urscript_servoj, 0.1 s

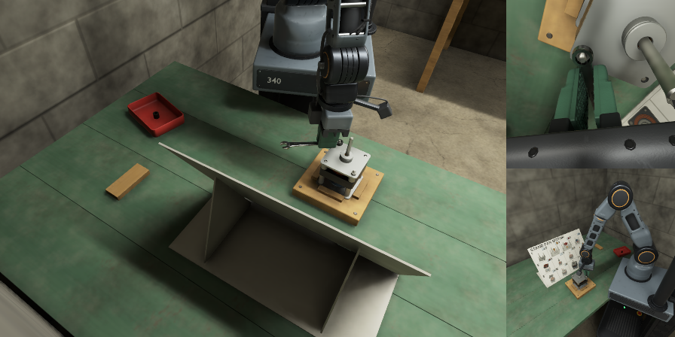R joints -17 24 135 0 20 95, 364 91 914, 1 0 -100, 98 21 1, 10. Torso joints 569. Base. Camera 967 16 1465, -66 -10 -74, -16 99 1
servoj([-0.2913, 0.4206, 2.3553, -0.0055, 0.3550, 1.6598])
rq_move(227)
set_torso([0.569])
set_base([0.000, 0.000, 0.0000])

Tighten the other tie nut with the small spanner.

servoj([-0.2905, 0.4148, 2.3675, -0.0046, 0.3535, 1.8073])
rq_move(255)
set_base([0.000, 0.000, 0.0002])
